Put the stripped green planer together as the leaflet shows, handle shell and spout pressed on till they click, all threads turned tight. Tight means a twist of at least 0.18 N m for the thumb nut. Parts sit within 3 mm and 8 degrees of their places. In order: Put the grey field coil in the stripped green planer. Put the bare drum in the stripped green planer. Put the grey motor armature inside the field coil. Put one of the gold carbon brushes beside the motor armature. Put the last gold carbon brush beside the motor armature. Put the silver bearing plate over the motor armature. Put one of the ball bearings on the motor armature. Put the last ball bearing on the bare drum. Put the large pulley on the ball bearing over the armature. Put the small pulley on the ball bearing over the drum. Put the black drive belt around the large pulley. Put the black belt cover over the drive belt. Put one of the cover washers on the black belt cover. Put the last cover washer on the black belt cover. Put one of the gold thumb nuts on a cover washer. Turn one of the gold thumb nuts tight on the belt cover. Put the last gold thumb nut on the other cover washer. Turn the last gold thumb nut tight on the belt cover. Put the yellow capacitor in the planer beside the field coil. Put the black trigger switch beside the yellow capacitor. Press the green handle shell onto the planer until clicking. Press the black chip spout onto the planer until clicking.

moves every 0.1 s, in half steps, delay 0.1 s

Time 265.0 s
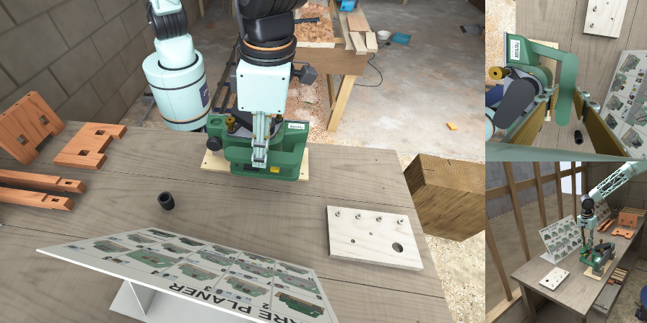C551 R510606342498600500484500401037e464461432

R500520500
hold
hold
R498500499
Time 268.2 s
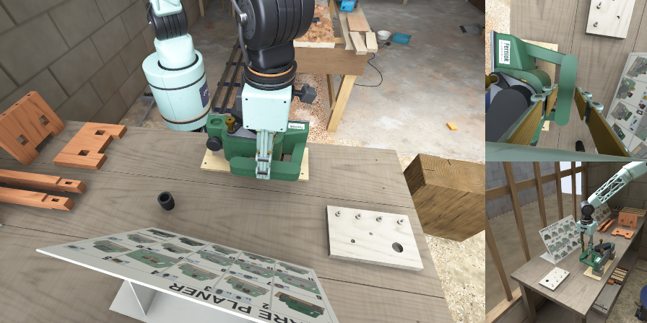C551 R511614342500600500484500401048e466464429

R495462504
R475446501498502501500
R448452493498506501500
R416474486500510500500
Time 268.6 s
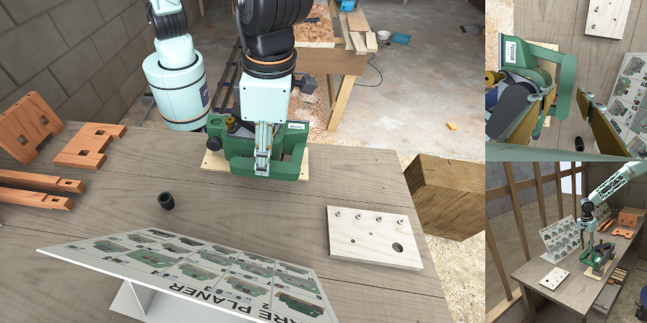C551 R508607342500600499483499401056e462460432

R394494482502512499500
R385508479502514499500
R383506479501516502500
R382504482501518502500
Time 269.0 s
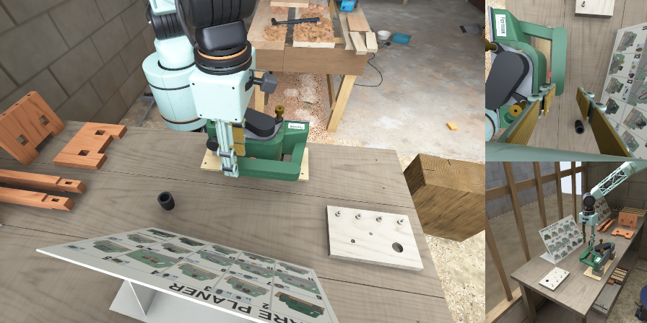C551 R490606338501600500475500403056e453458432

R383506481501518502500
R383506479501518502500
R383508481499516504500
R385516481499516504500
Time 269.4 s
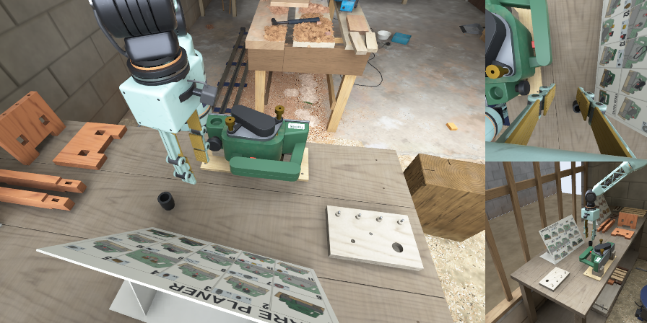C551 R466606335502600500463501407056e441456430

R392526483499514504500
R416548486499512504500
R449564491499510504500
R478562496
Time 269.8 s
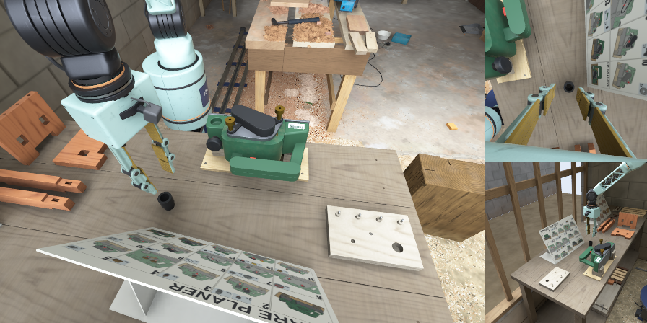C551 R444614331502600500453501412056e430459424

R491546499
R500522500499500502500
hold
hold
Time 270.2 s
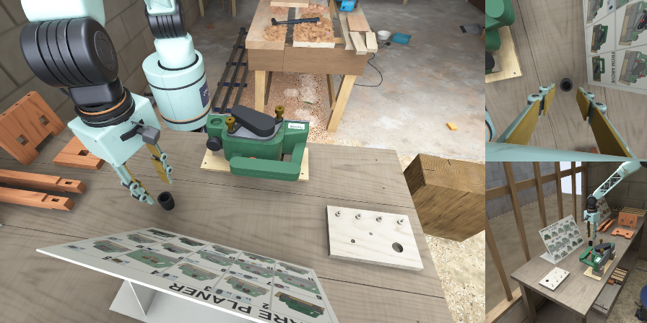C551 R442622330500600500452500413056e430462420

hold
hold
hold
R501500502
hold
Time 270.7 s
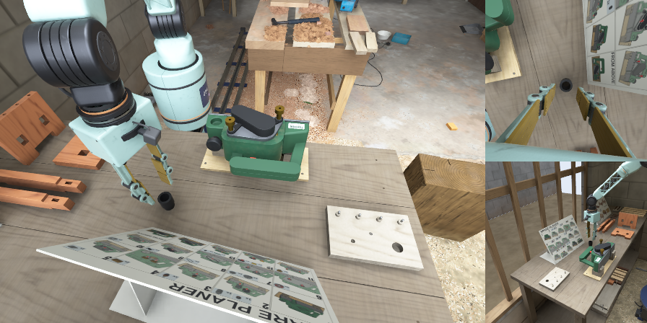C551 R442622330500600500452500413056e430462421

hold
hold
R508514498
R511530495
R511546495
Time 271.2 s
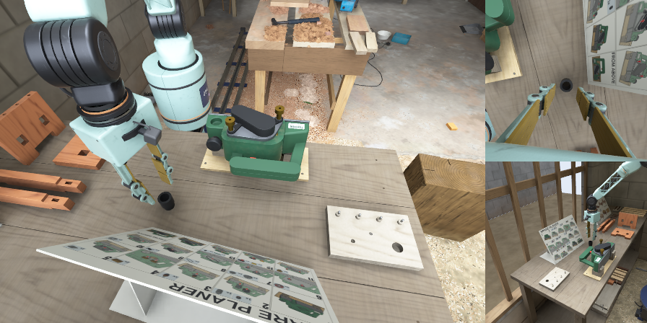C551 R442622331500600500452500413056e431462420

R503548497
R502542499
R500532500
R500518500
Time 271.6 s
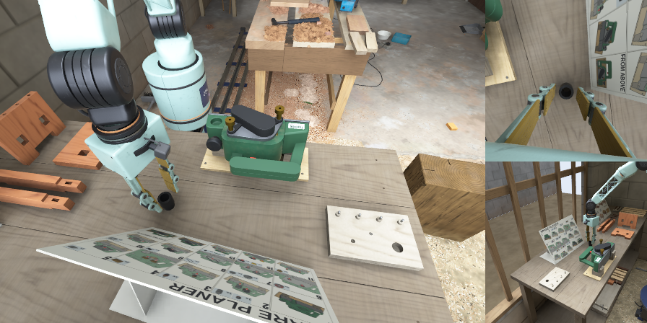C551 R444632330500600501452500412056e432466415

hold
hold
hold
R500500500500500500460
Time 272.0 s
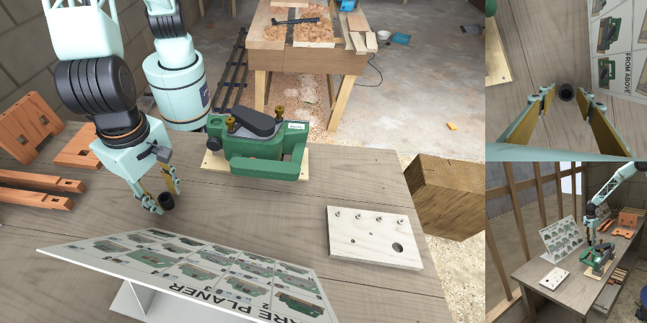C551 R444634330500600500452500412056e432467414

R500500500500500500460
R500500500500500500460
hold
R500500500500500500460
R500500500500500500490
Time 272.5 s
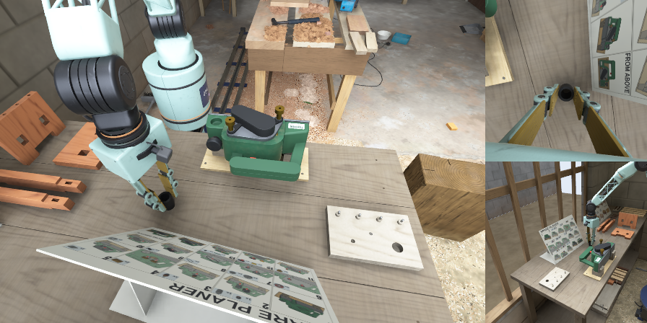C551 R444634330500600500452500412037e432467414

R500496500500500500490
R500482500500500500490
R501462502
R504436507500496500500
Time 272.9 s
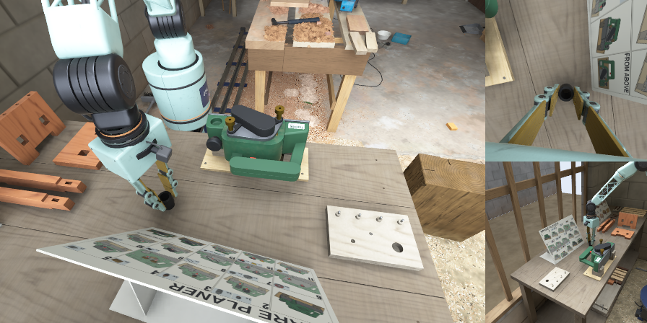C551 R444633330500600500452500412037e432467415

R511416515500492500500
R525406532502490499500
R536410550502488501500
R548424567502484501500
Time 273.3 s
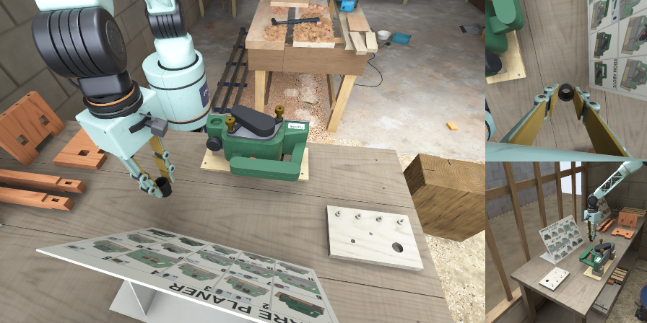C551 R447615334500600499456499410037e433456429

R558436580502484501500
R562448588504484499500
R563452589506482498500
R564452591506482498500
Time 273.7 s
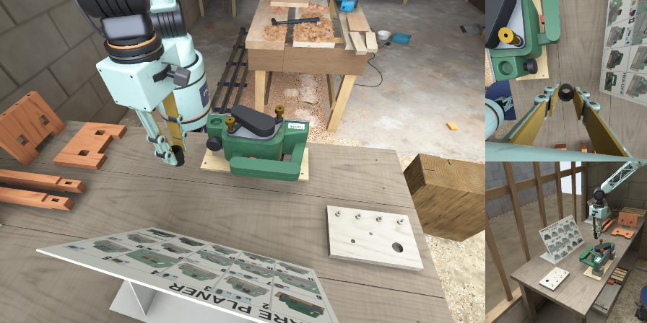C551 R458602350500600498467498406037e437446447

R565454589504482499500
R565454589504484499500
R560460586506486498500
R552486574506488498500
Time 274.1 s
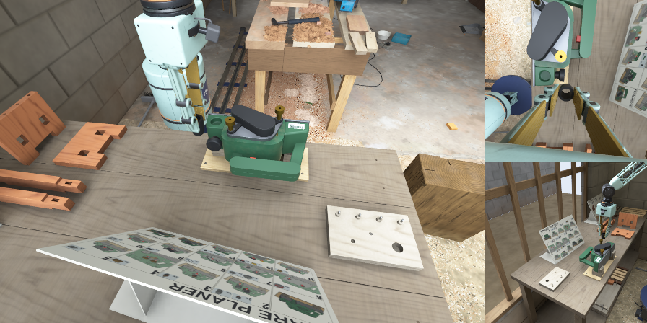C551 R470593366499600498477497403037e439440459

R541518559506490498500
R525536534
R510536514
R501524502
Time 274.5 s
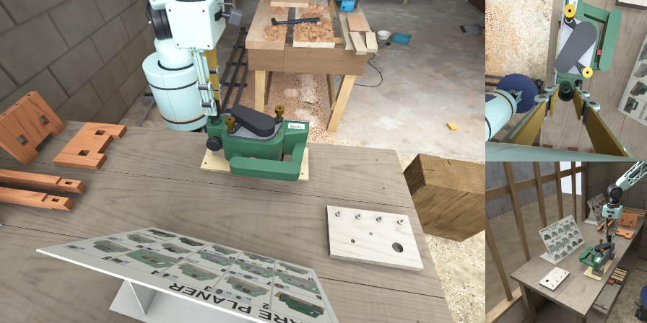C551 R478595379499600499484499401037e442439465

hold
hold
hold
R502506499
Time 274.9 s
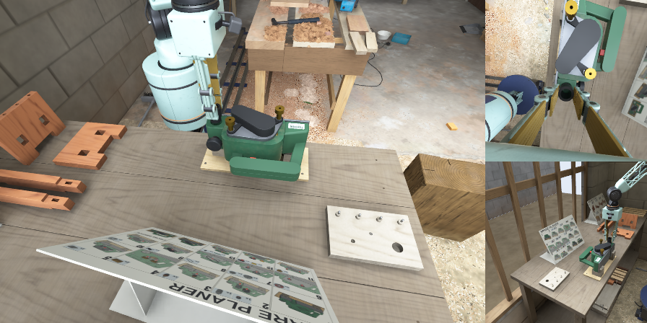C551 R478597379500600500484500401037e442439464

R502512499
R502516499
R500516500
R500518500
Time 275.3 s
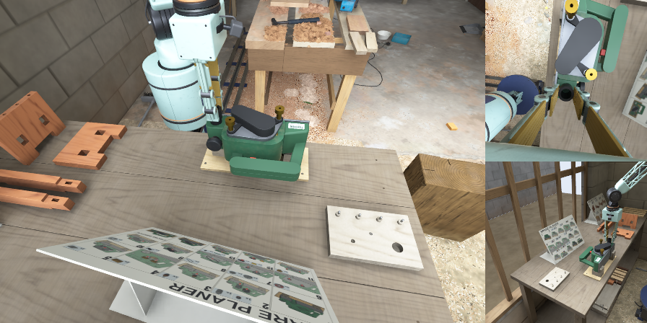C551 R478599379500600500484500401037e442439463

R500522500
R502524499
R502522499
hold
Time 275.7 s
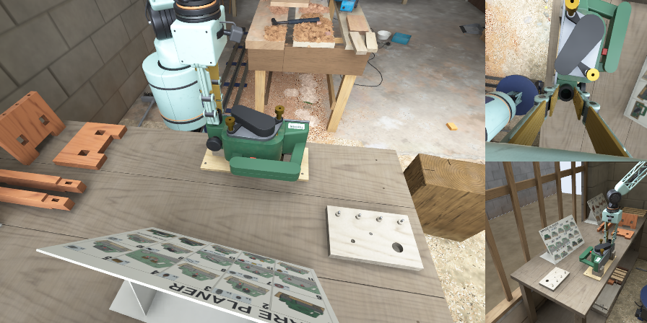C551 R478601379500600500484500401037e443440461

hold
hold
R500502500
R500496500
R500494500
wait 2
R500494500500500500510
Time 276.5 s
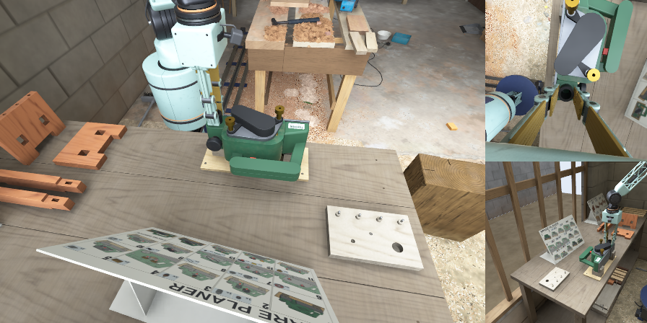C551 R478603379500600500484500401037e443440461

hold
hold
hold
R502492499
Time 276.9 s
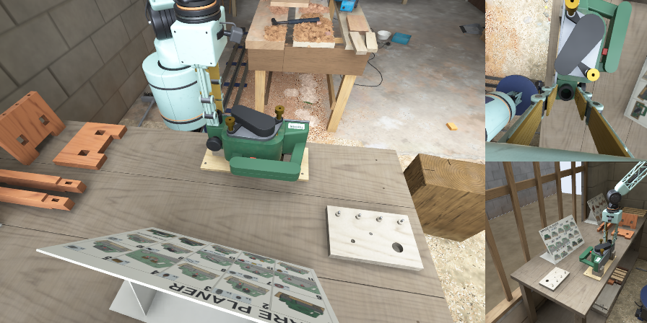C551 R478602379500600500484500401047e443440461

R500478500
R500458500500500500533
R499440502
R498424507
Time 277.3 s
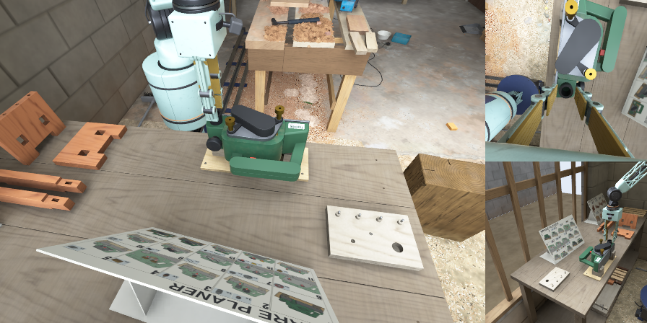C551 R478594379500600500484500401047e441438466

R494410514
R493410517
R491416517
R493440512
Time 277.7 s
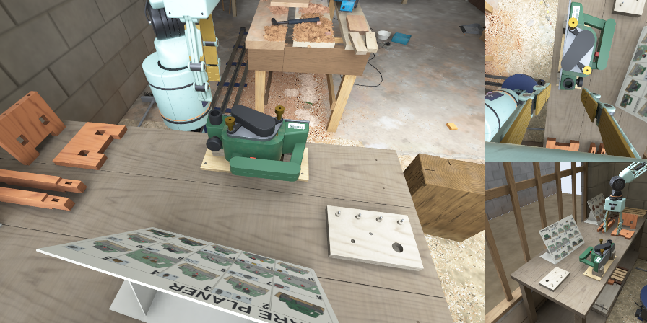C551 R477578382501600499484499401080e437435475

R495468510
hold
hold
hold
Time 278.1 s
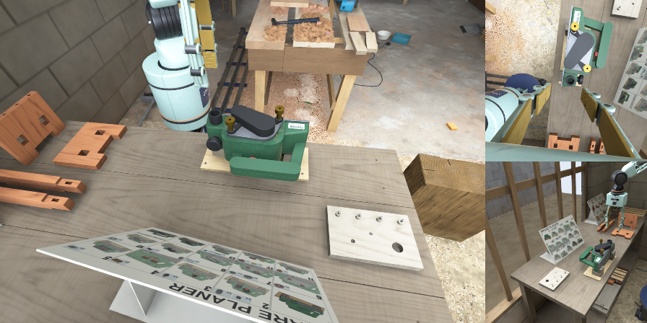C551 R476572383500600500484500401080e435433480

R500500500
hold
hold
hold
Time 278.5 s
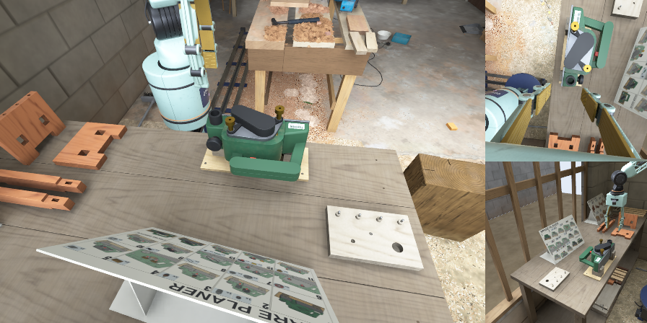C551 R476572383500600500484500401080e435433480

hold
hold
hold
hold
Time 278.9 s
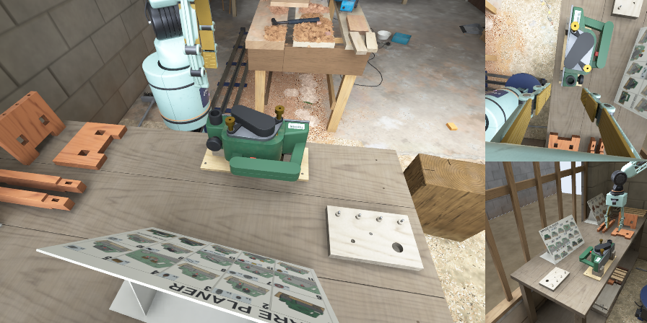C551 R476572383500600500484500401080e435433480

done
